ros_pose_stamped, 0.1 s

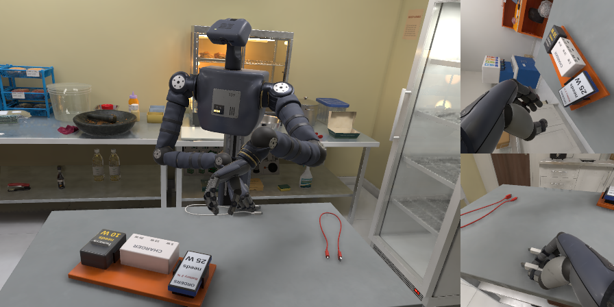R 296 202 14, -23 53 -82, 92 40 0, 0, tips 17 35 124, 16 53 125, 6 44 71, -10 40 63, -21 39 57. L 709 208 227, 54 20 -82, -35 94 0, 23, tips 15 -28 124, 21 -66 125, 4 -66 125, -12 -66 122, -28 -68 109. Base. Camera 1413 431 666, -89 -27 -35, -31 95 6
right_pose: {position: {x: 0.2962, y: 0.2023, z: 0.0139}, orientation: {x: -0.522, y: -0.798, z: -0.164, w: 0.252}}
right_gripper: {position: 0.0000}
right_thumb: {thumb_x: 0.0165, thumb_y: 0.0353, thumb_z: 0.1243}
right_index: {index_x: 0.0163, index_y: 0.0535, index_z: 0.1254}
right_middle: {middle_x: 0.0064, middle_y: 0.0435, middle_z: 0.0710}
right_ring: {ring_x: -0.0097, ring_y: 0.0402, ring_z: 0.0630}
right_little: {little_x: -0.0210, little_y: 0.0395, little_z: 0.0569}
left_pose: {position: {x: 0.7092, y: 0.2075, z: 0.2266}, orientation: {x: -0.171, y: 0.938, z: 0.053, w: 0.296}}
left_gripper: {position: 0.0230}
left_thumb: {thumb_x: 0.0152, thumb_y: -0.0278, thumb_z: 0.1240}
left_index: {index_x: 0.0210, index_y: -0.0660, index_z: 0.1251}
left_middle: {middle_x: 0.0041, middle_y: -0.0656, middle_z: 0.1254}
left_ring: {ring_x: -0.0124, ring_y: -0.0661, ring_z: 0.1217}
left_little: {little_x: -0.0276, little_y: -0.0682, little_z: 0.1094}
base: {forward: 0.0000, left: 0.0000, turn_left: 0.000}

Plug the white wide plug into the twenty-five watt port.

right_pose: {position: {x: 0.2964, y: 0.2025, z: 0.0152}, orientation: {x: -0.522, y: -0.798, z: -0.164, w: 0.252}}
right_gripper: {position: 0.0004}
right_thumb: {thumb_x: 0.0165, thumb_y: 0.0453, thumb_z: 0.1213}
right_index: {index_x: 0.0183, index_y: 0.0434, index_z: 0.1215}
right_middle: {middle_x: 0.0064, middle_y: 0.0435, middle_z: 0.0680}
right_ring: {ring_x: -0.0097, ring_y: 0.0402, ring_z: 0.0607}
right_little: {little_x: -0.0206, little_y: 0.0399, little_z: 0.0550}
left_pose: {position: {x: 0.7093, y: 0.2075, z: 0.2265}, orientation: {x: -0.171, y: 0.938, z: 0.053, w: 0.296}}
left_thumb: {thumb_x: 0.0151, thumb_y: -0.0278, thumb_z: 0.1239}
left_index: {index_x: 0.0209, index_y: -0.0662, index_z: 0.1252}
left_middle: {middle_x: 0.0041, middle_y: -0.0655, middle_z: 0.1255}
left_ring: {ring_x: -0.0125, ring_y: -0.0658, ring_z: 0.1217}
left_little: {little_x: -0.0276, little_y: -0.0680, little_z: 0.1094}
base: {forward: 0.0002, left: 0.0000, turn_left: 0.000}
